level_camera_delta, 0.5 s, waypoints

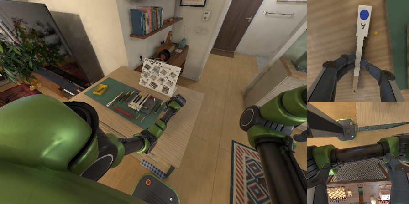R 297 216 22, 0 100 0, 50 0 87, 126, tips 0 -75 146, 12 74 147, -12 74 147. L 144 750 525, 4 100 -5, -59 7 80, 8, tips 0 13 145, 12 -12 147, -12 -12 147. Base. Head 30 48. Camera 1663, 0 75 67, 100 0 0

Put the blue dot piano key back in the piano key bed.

R500500500 L501492500500500500492t500487494i500511495m500510496 B500500500
